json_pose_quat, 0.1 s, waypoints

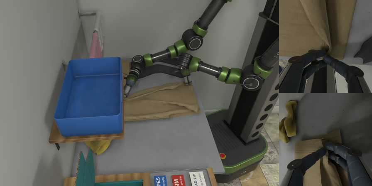R 730 -200 30, 61 32 -73, -29 -77 -57, 0, tips 0 -6 143, 12 7 145, -12 10 145. L 317 -158 35, -24 9 -97, -35 -94 0, 0, tips 0 5 141, 12 -7 144, -12 -1 143. Base. Camera 1004 762 1001, -27 -68 -68, -92 39 -3
{"right": {"position": [0.730, -0.200, 0.030], "rotation": [0.247, -0.900, 0.235, -0.273], "gripper": 0.000, "thumb": [0.000, -0.006, 0.143], "index": [0.012, 0.007, 0.145], "middle": [-0.012, 0.010, 0.145]}, "left": {"position": [0.317, -0.158, 0.035], "rotation": [0.024, -0.976, 0.177, 0.127], "gripper": 0.000, "thumb": [0.000, 0.005, 0.141], "index": [0.012, -0.007, 0.144], "middle": [-0.012, -0.001, 0.143]}, "base": [0.000, 0.000, 0.000]}

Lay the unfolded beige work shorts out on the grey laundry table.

{"right": {"rotation": [0.230, -0.905, 0.233, -0.270], "thumb": [0.000, -0.003, 0.142], "index": [0.012, 0.005, 0.144], "middle": [-0.012, 0.005, 0.144]}, "left": {"position": [0.316, -0.159, 0.034], "rotation": [0.022, -0.976, 0.176, 0.126], "thumb": [0.000, -0.006, 0.136], "index": [0.012, 0.004, 0.140], "middle": [-0.012, 0.004, 0.141]}, "base": [0.000, -0.001, -0.001]}
